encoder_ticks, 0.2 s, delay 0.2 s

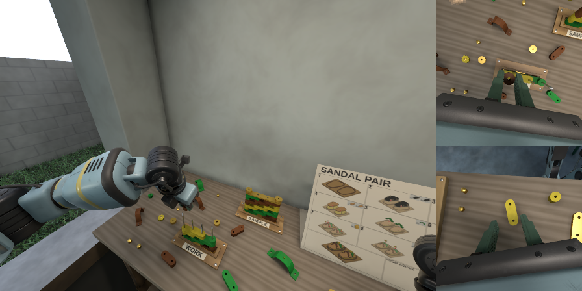R joints 115 72 -109 116 -78 96 -139, 312 -378 59, -49 -2 -87, -3 100 0, 42. L joints 104 43 -73 114 -111 92 50, 521 177 167, 33 -4 -94, -29 -95 -6, 20. Torso joints 426. Base. Camera 194 15 547, 89 15 -43, 16 -99 0
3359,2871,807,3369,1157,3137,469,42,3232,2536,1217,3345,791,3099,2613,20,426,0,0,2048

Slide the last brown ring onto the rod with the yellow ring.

3359,2871,807,3368,1157,3137,469,42,3216,2586,1222,3407,796,3099,2626,0,426,0,0,2048
